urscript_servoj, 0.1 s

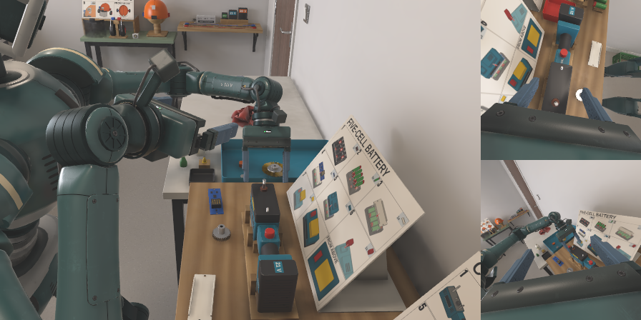R joints 55 41 -10 140 -95 74 27, 358 -85 1277, 48 84 -26, 85 -52 -12, 110. L joints 76 45 -71 91 -74 76 -49, 505 129 1025, -1 -57 -82, -100 1 0, 82. Torso joints 430. Base. Camera 390 -604 1511, 6 86 -51, 100 -5 4
servoj([0.9521, 0.7192, -0.1816, 2.4432, -1.6631, 1.2998, 0.4738]) # right
rq_move(0) # right
servoj([1.3222, 0.7876, -1.2391, 1.5808, -1.2962, 1.3193, -0.8550]) # left
rq_move(64) # left
set_torso([0.430])
set_base([0.000, 0.000, 0.0000])

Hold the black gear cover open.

servoj([0.9530, 0.7185, -0.1831, 2.4423, -1.6639, 1.2999, 0.4738]) # right
servoj([1.2986, 0.7868, -1.2451, 1.5737, -1.3076, 1.3007, -0.8716]) # left
